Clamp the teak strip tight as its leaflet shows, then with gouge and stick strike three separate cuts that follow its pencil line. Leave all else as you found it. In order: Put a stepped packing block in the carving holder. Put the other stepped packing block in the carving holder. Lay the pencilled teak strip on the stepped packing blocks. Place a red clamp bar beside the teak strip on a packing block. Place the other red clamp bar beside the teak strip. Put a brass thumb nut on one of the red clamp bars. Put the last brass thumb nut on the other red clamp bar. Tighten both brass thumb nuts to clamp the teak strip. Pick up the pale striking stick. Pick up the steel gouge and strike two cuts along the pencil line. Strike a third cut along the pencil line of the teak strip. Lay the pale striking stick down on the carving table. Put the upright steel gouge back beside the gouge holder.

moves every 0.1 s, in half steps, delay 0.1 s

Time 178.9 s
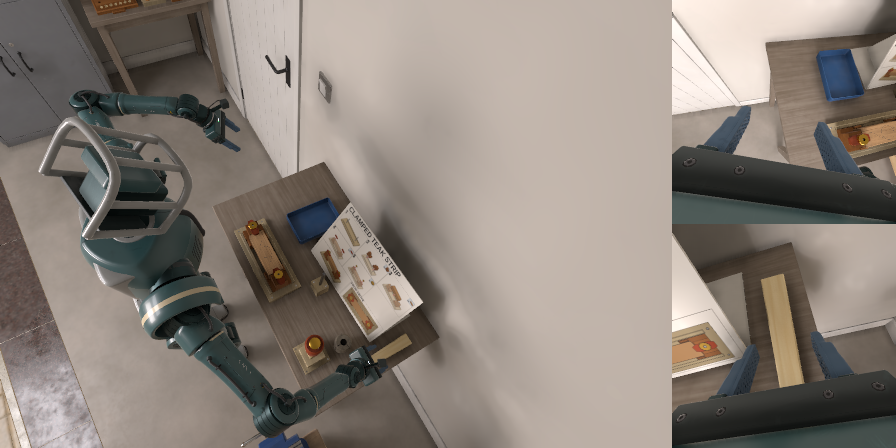C562 R576833297561571535550500414065e493742253 L439773474561579509515500401080e331733463

R516516509
R526528519
R533538523
R535538524500498500500
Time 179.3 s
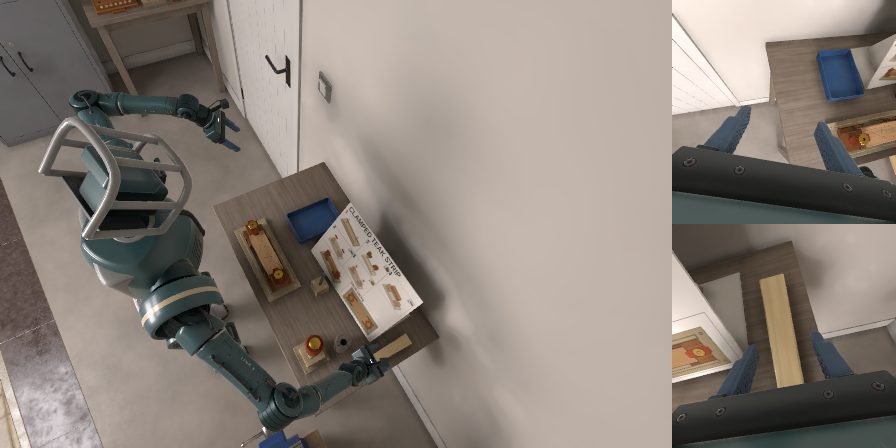C562 R580837300561571536550500414065e498746260 L439773474561579509515500401080e331733463

R531532520
R522520515
R510510507
R504504501
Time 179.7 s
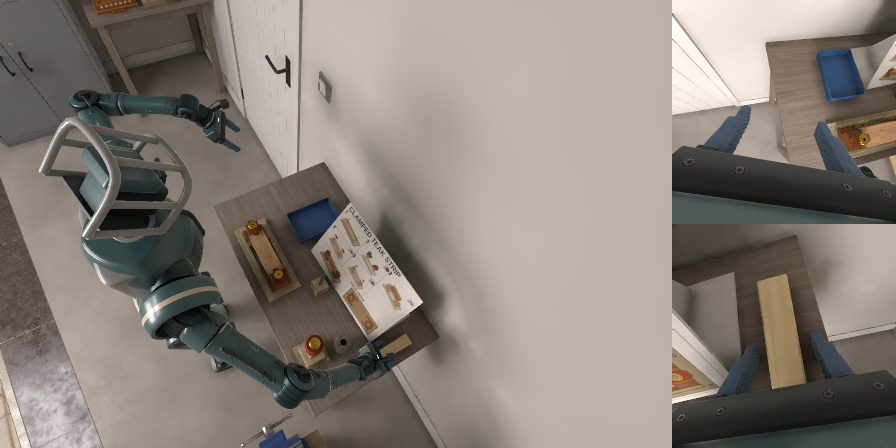C562 R585843304561571536551500414065e502750269 L439773474561579509515500401080e331733463

R501502501
hold
R500500500500500500460
R500500500500500500460
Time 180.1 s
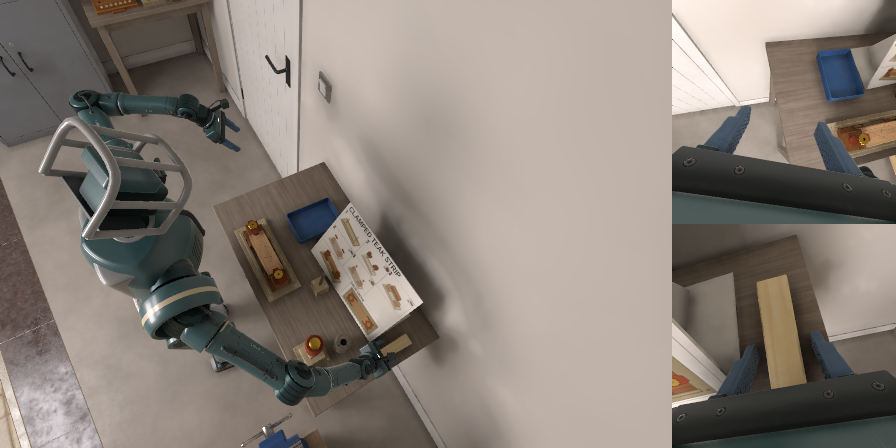C562 R586844304561571536551500414065e503750270 L439773474561579509515500401080e331733463

R500500500500500500460
R500500500500500500460
R500500500500500500460
R500500500500500500463
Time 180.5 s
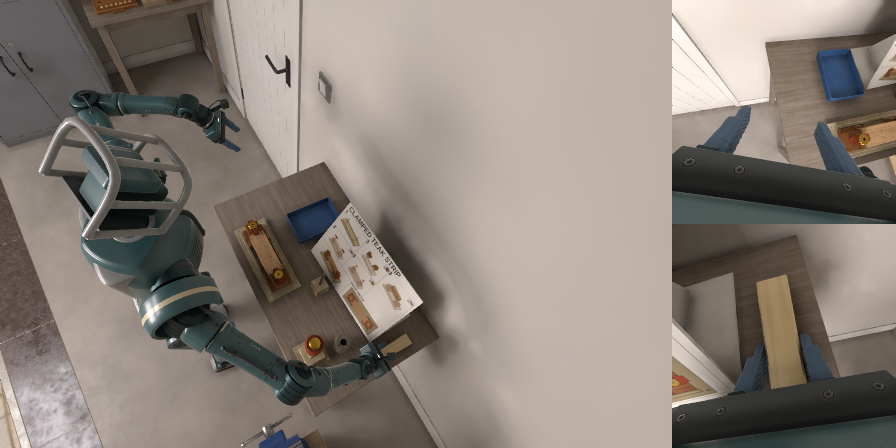C562 R586844304561571536551500414037e503750270 L439773474561579509515500401080e331733463

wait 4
R499500499
hold
hold
hold
R499494499 L505504491500504500500
R500484497500504500500 L513508480500510500495
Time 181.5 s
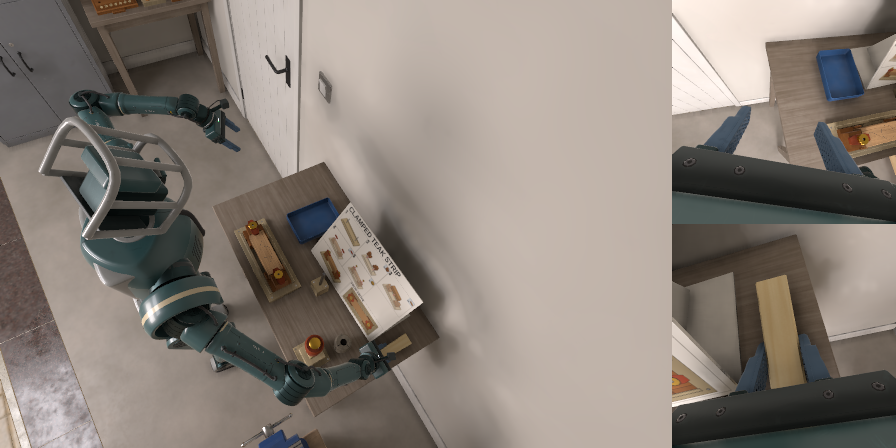C562 R585844304561571536551500414036e502750269 L439773474561579509515500401080e331733463

R500464494499510501500 L524514468500516500500
R495448490499514504500 L532520456500524500493
R490430488499520504500 L540526442500530500500
R484418485497524506500 L547530434500534500494
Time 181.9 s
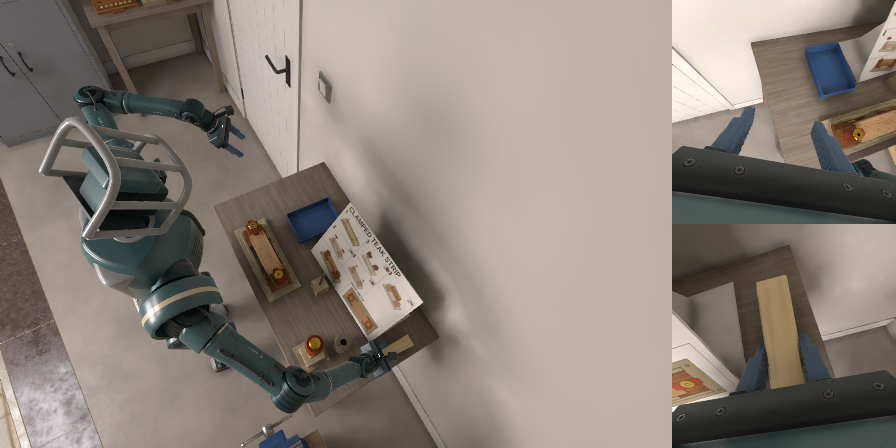C562 R585835302562572530544500410036e500741262 L445776466561579500500500400070e338729468

R475410483497520506500 L550530431500536500500
R464408483499514504500 L548532430499538499495
R453408484500508503500 L548532430499538499500
R447406487 L547530432500536500495
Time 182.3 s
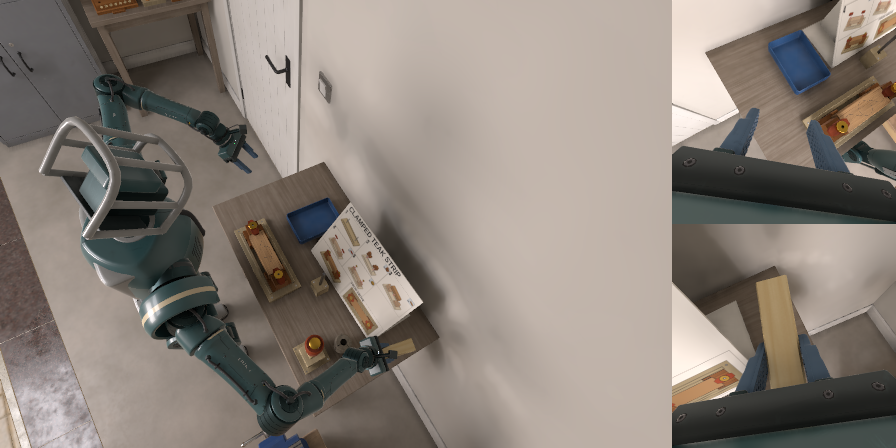C562 R579816298563575520531500405036e491731249 L456783451559579483473500404059e354724476

R443404488500498500500 L548530430500538500500
R442406490500494500500 L547530432499538499495
R439410501500490500500 L545530433496536496500
R437414515499484501500 L545528433495534493495e584504504
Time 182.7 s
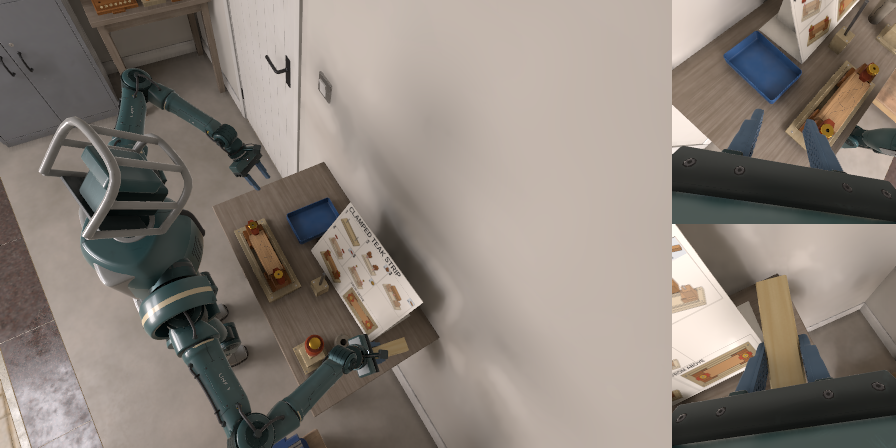C562 R566795296563575521532500405036e476727237 L467790436553578467447500415049e374723479

R435418532499476501500 L545528433494534492500e583512498
R434422545500470503500e460504482 L545528433491534492496
R433426555499466504500e473508488 L545528433488534489500
R430428561497462503500 L548528430487532488495
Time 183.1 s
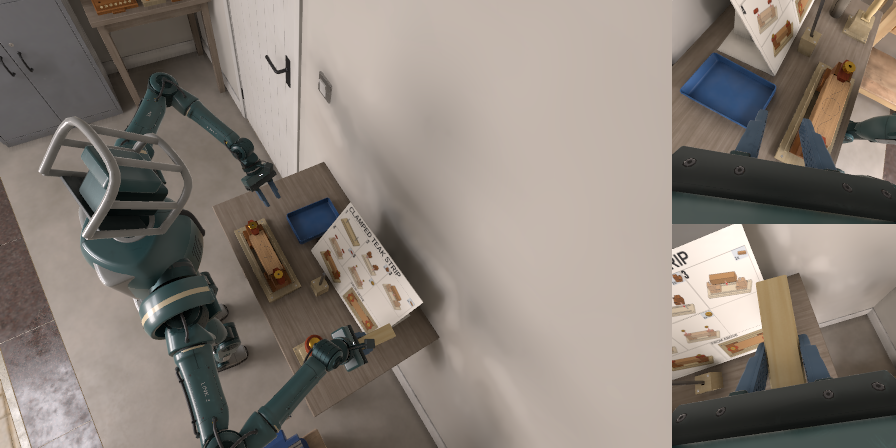C562 R552778303557576531548500412036e467728232 L477796421546573450427499432040e391728478

R429428562497462503500 L552530426487526488500
R430432561497464503500 L555532423484520488500
R436436555499466501500 L559532418482514487500
R447446546500470503500 L562534418482508487500
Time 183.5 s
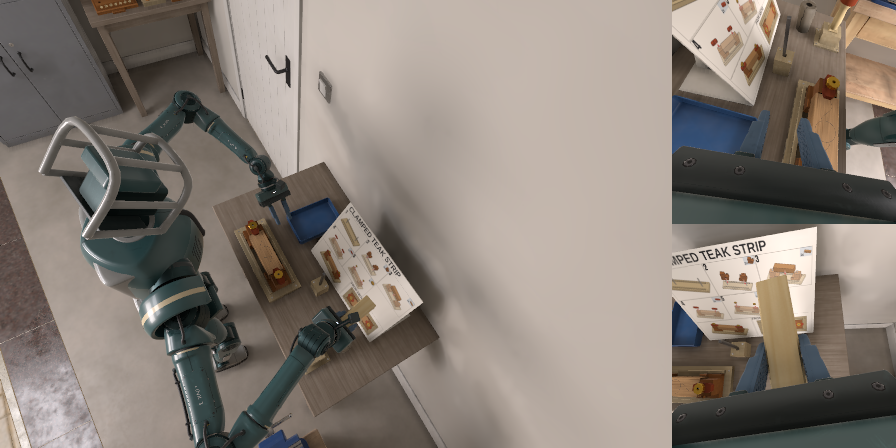C562 R536763316545578543570499429036e467728232 L489803405542562434416499446035e406744472

R463460534500478503500 L565534418481504488500
R477476522499486501500 L565534418481502488500
R489488512 L565534418481500488500
L563532420483498489500
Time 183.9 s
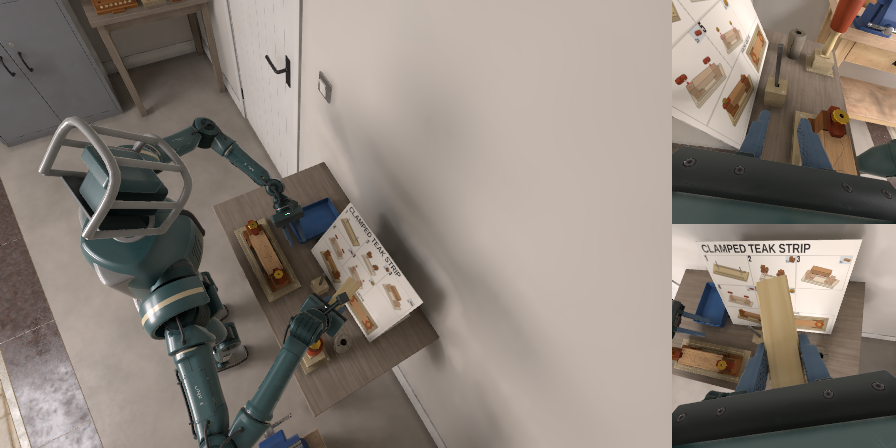C562 R529755322538579548579499439036e469727233 L503811387544548424414500449035e417762459

L557528430485498489500
R500498500 L549524441487500491500
L535518459490500493500
L522512474494498495500
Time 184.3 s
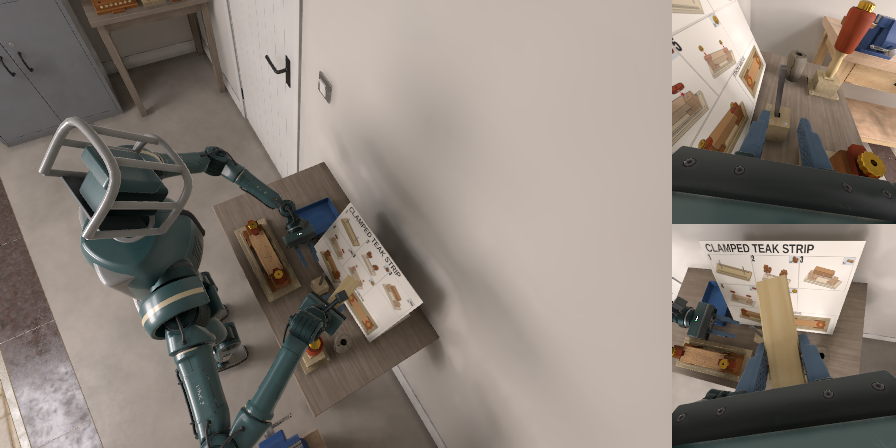C562 R529755322538579549579500439036e469727233 L515817372547536420414500449035e424774443

L511506488
hold
hold
hold
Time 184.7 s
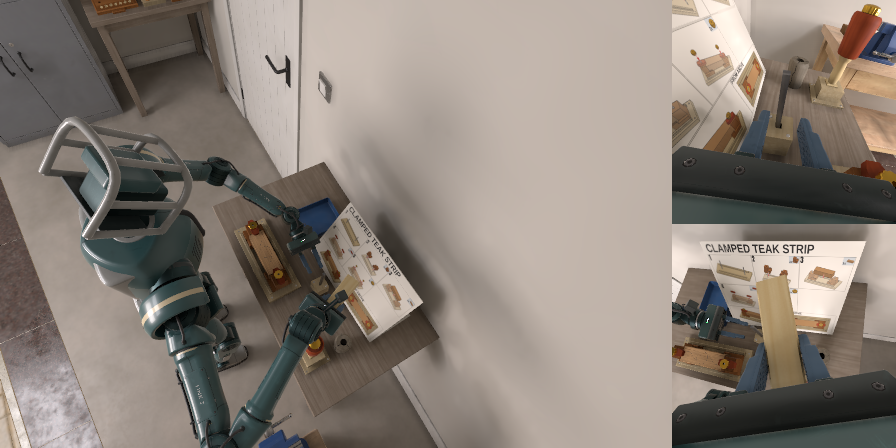C562 R529755322538579549579500439036e469727233 L517818370549534420414500448035e424775440

L503500494
L508502486
L513504477
L517506470500498500500
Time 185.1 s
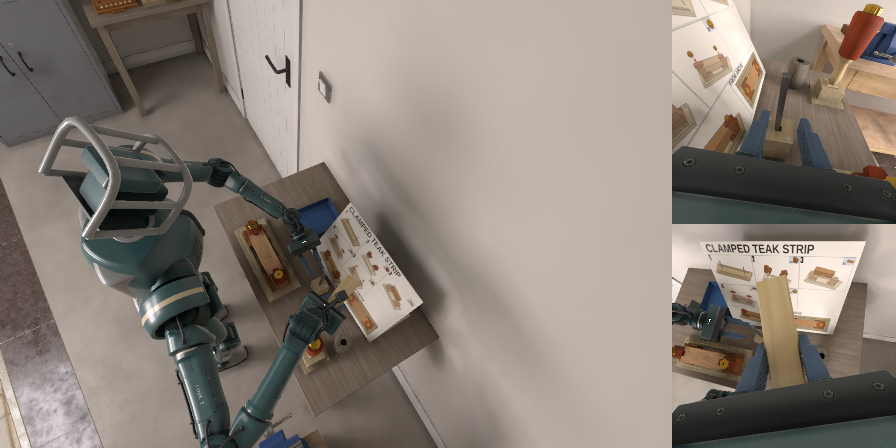C562 R529755322538579549579500439036e469727233 L518818367549534420414500448035e426776438

L521508462
L522510461
L520508467
L517506472
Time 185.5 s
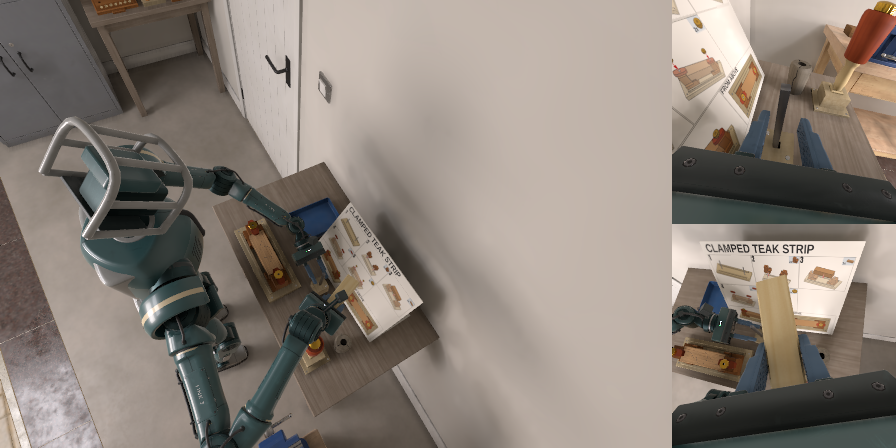C562 R529755322538579549579500439036e469727233 L523820359549534420415500448035e431776429

L512504481
L507502487
L503502494
hold
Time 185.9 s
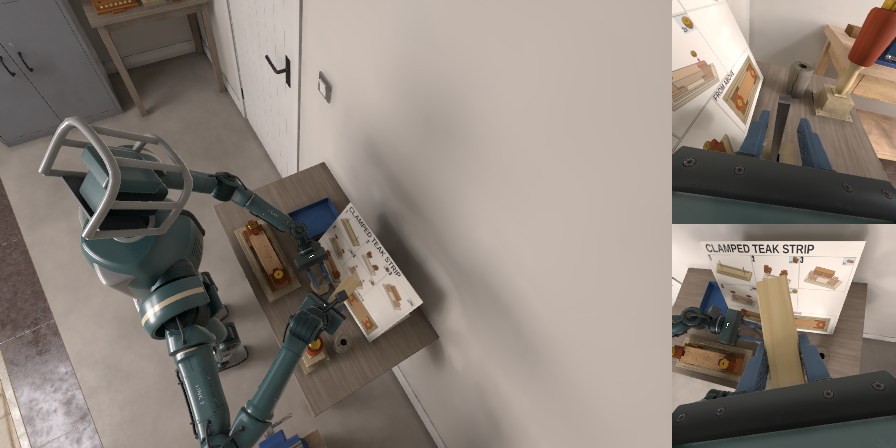C562 R529755322538579549579500439036e469727233 L525821356549534420415500448035e432776426

hold
L500500500500500500465
hold
hold
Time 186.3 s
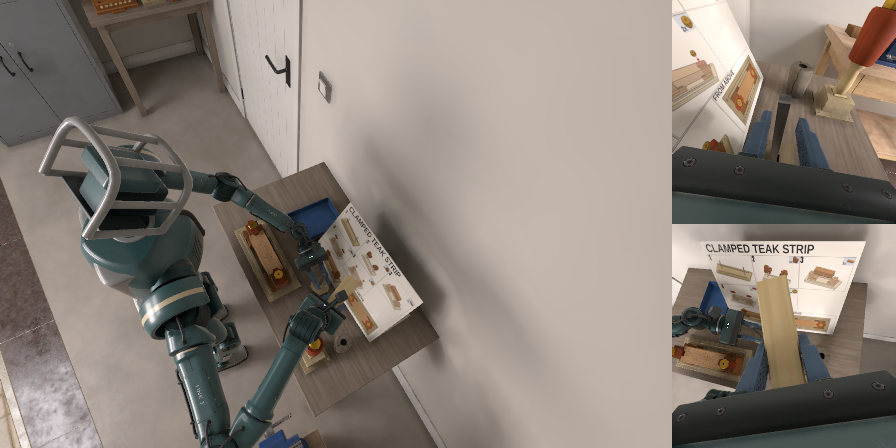C562 R529755322538579549579500439036e469727233 L525821356549534420415500448022e432776425

hold
hold
hold
hold
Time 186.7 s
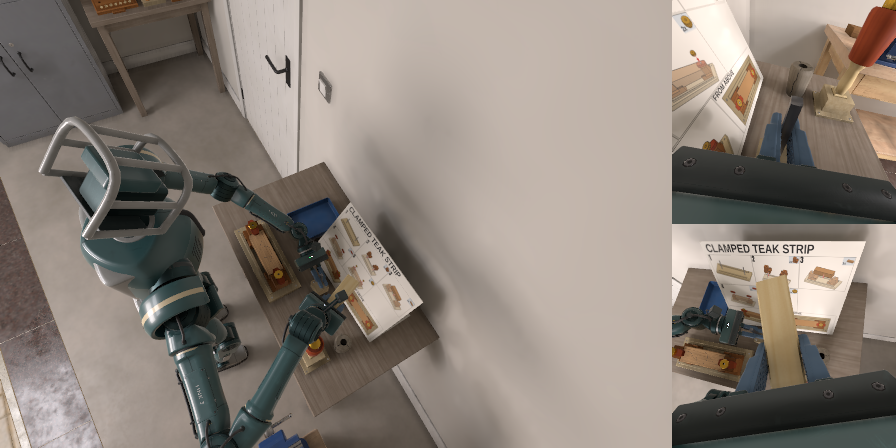C562 R529755322538579549579500439036e469727233 L525821356549534420415500448008e432776425

hold
L500492500
L500484500
L500472500
L500460500e508474529
L500450503
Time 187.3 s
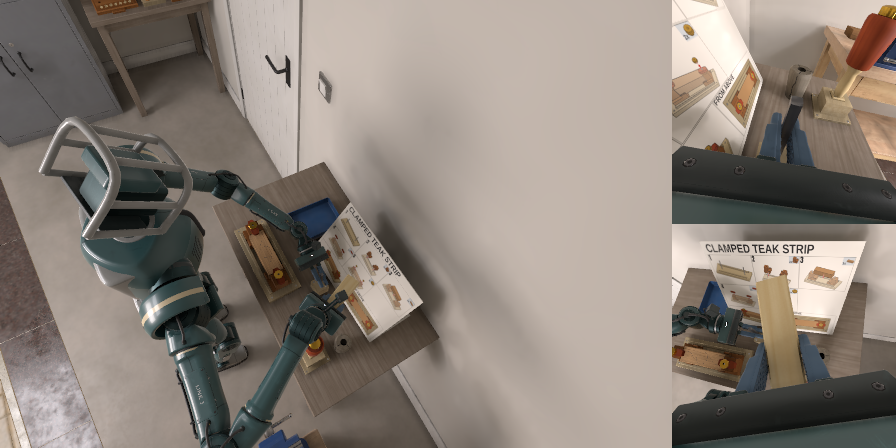C562 R529755322538579549579500439036e469727233 L525817356549534420415500448008e433773430

L499446501
L499450501
L499456499
L500468500
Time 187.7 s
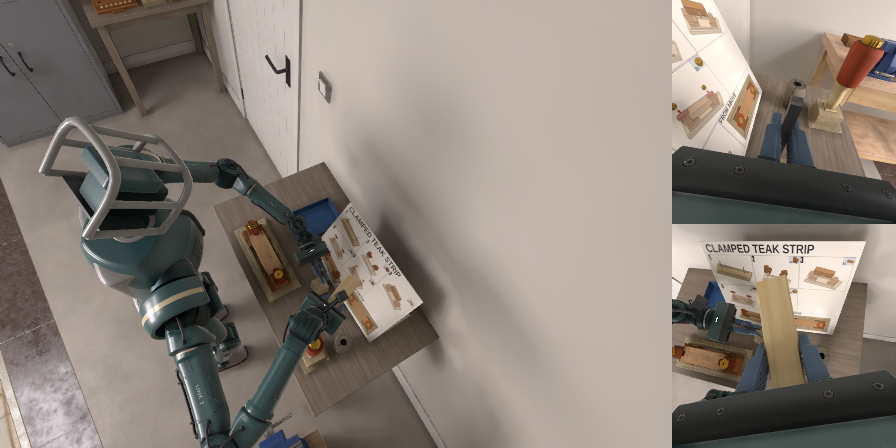C562 R529755322538579549579500439036e469727233 L525806356549534420415500448008e435766436

L499478499
L500490500
hold
hold
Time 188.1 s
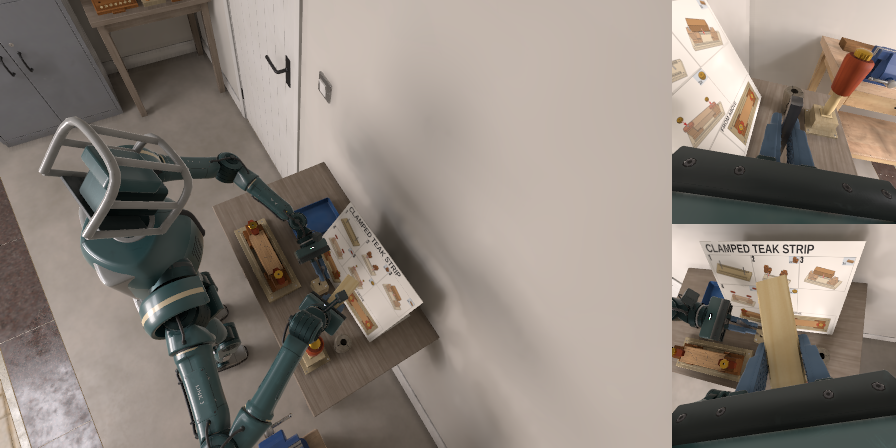C562 R529755322538579549579500439036e469727233 L525802356549534420415500448008e436765437

hold
R500486500 L500486500
R500470500 L500472500
R500458500 L499460501
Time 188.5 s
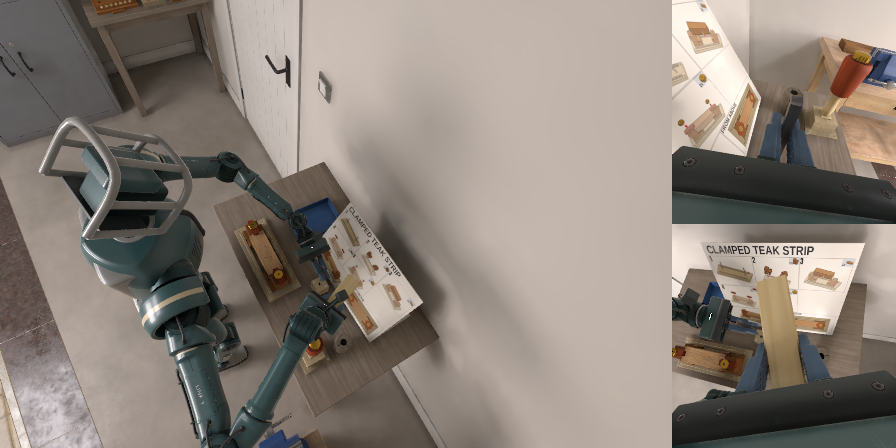C562 R529752322538579549579500439036e470727233 L525799356549534420415500448008e436763438

R500454500 L499454501
R500456500 L500456500
R500466500 L500466500
R499482501 L500482500
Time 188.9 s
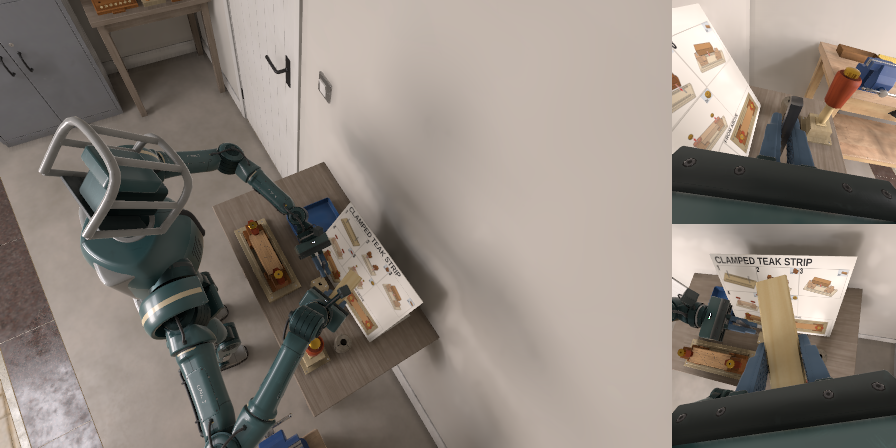C562 R529743322538579549579500439036e473726235 L525790356549534420415500448008e438756442

hold
R500498500
hold
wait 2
B495500500
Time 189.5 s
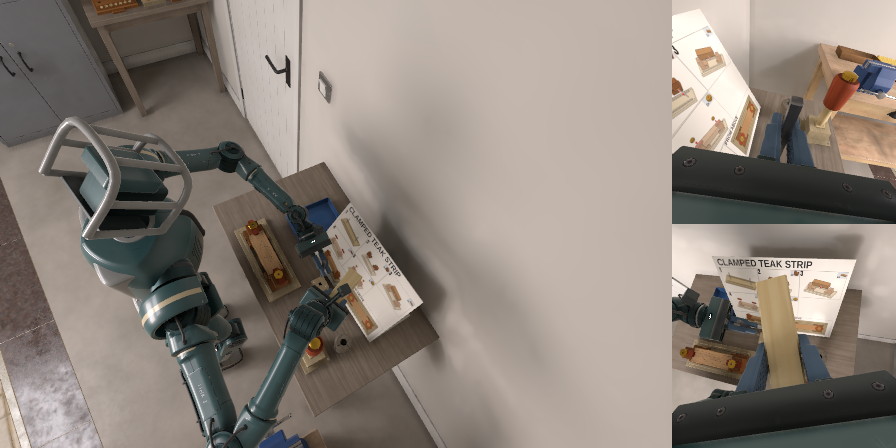C562 R529743323538579549579500439036e473726235 L525789356549534420415500448008e438755442

B483500500
B468499500
B456499501
B450499501
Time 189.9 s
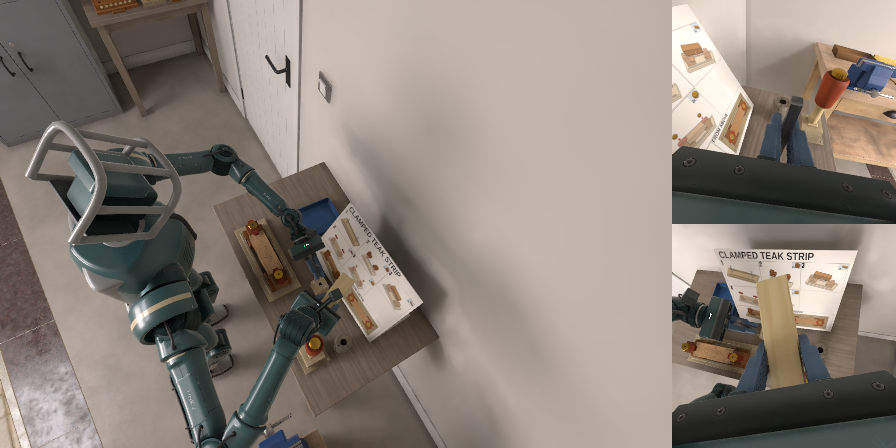C562 R519743316537579549579500439036e463726228 L515789350549534420415500448008e427756435

B453499501
B462499500
B476499500
hold
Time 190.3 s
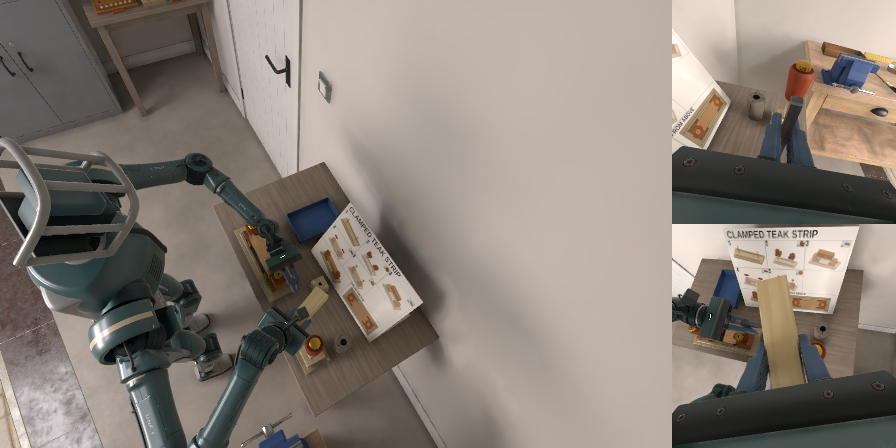C562 R504742307538579549579500439036e448726219 L500789340550534420415501448008e413755426

hold
hold
hold
hold
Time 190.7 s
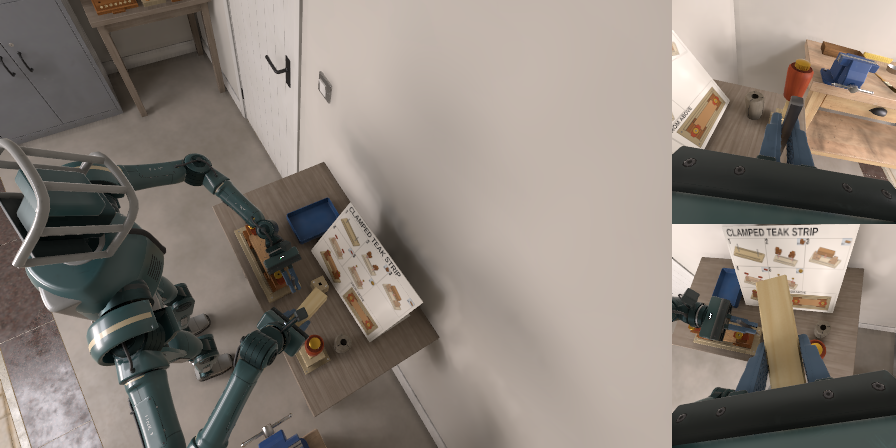C562 R505743308537579549579500439036e449726220 L501789341549534420415500448008e413756427

hold
hold
hold
hold
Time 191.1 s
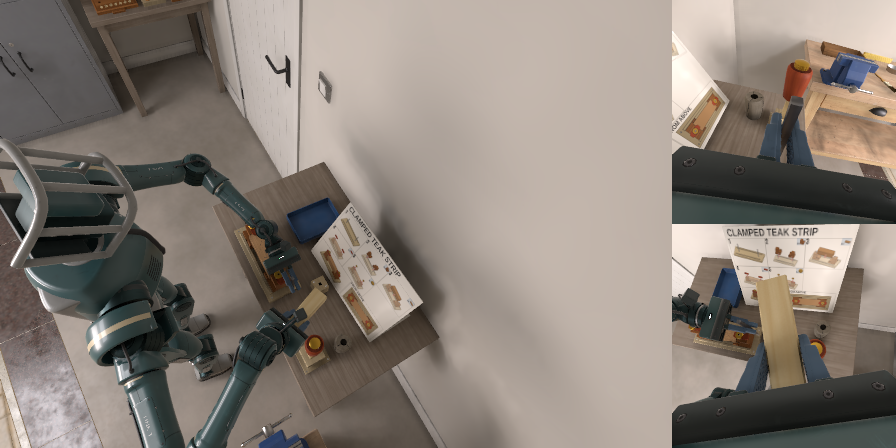C562 R505743308538579549579500439036e449726220 L501789341549534420415500448008e413755427

R495502506502500504500 L493498510
R491504516506500508500 L485496525
R483510530510500515500 L476492543
R473514541514498521500 L466488561
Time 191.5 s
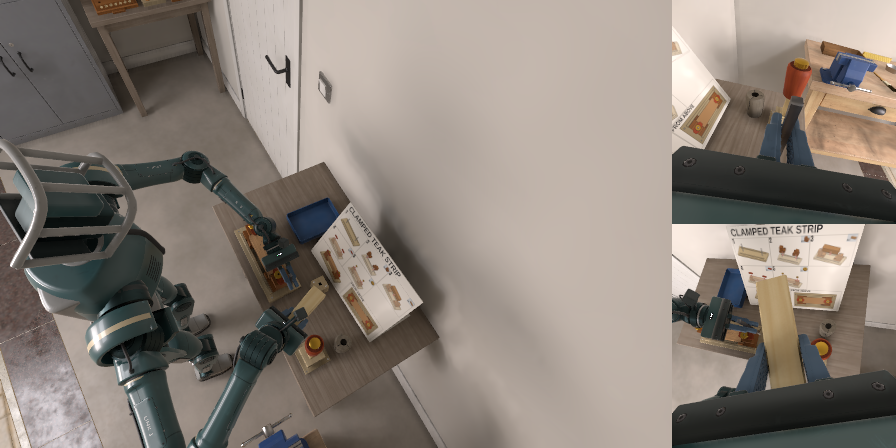C562 R503744311533579552579507439036e450726220 L498788346550534420415500447008e410755431

R467518551517498526500 L456488577
R465518558520498529500 L450488587
R463518561521498530500 L448494591499502501500
R463518561522498532500 L447500593
